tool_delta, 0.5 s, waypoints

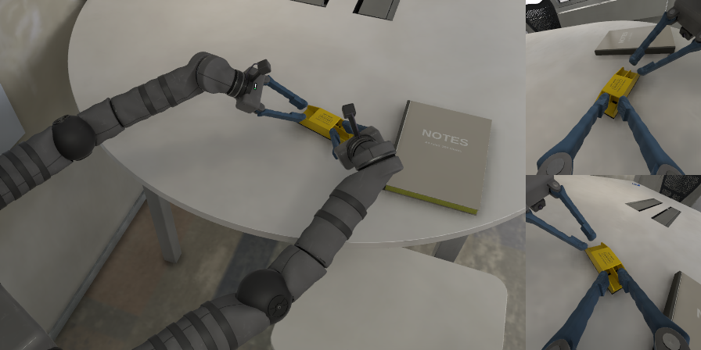R 184 895 871, -14 51 85, 85 -38 37, 18. L 87 896 945, 86 51 4, -16 33 -93, 18. Camera 944, 0 77 64, 100 0 0

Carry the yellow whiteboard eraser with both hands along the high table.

R522499404500500499556 L525507406500500500553
